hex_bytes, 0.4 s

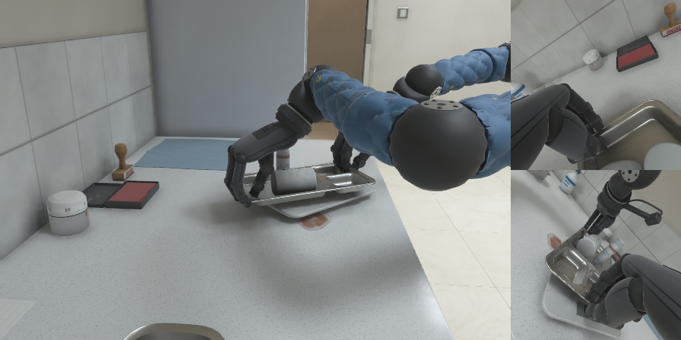R 189 295 872, -27 96 4, -92 -25 -31, 1, tips 16 39 124, 24 57 124, 6 57 125, -14 42 56. L -17 296 736, -11 99 6, 94 9 32, 2, tips 17 -36 123, 24 -54 124, 6 -54 125, -13 -54 122. Camera 345, 0 33 95, 100 1 0

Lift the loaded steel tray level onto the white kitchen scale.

80A7CC867800800801FFF8008008008008008008008008008008008007F9821869800800801FFF800800800800800800800800800800800800
